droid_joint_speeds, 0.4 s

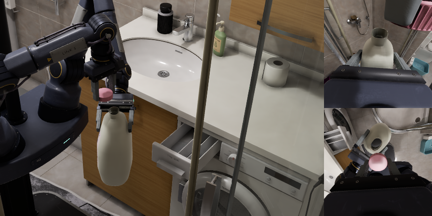R joints -17 38 52 68 -38 104 -108, 396 36 337, 0 0 -100, -15 -99 0, 53. L joints -5 12 2 131 106 34 28, 440 31 223, 55 -77 -33, -82 -58 -3, 90. Torso joints 541. Camera 1236 -885 1219, -45 66 -60, 81 59 5

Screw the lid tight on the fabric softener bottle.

[0.03, 0.10, -0.06, -0.09, -0.10, -0.03, -0.12, 0.61, 0.00, 0.01, 0.00, 0.00, 0.01, 0.00, -0.01, 0.26, 0.000]
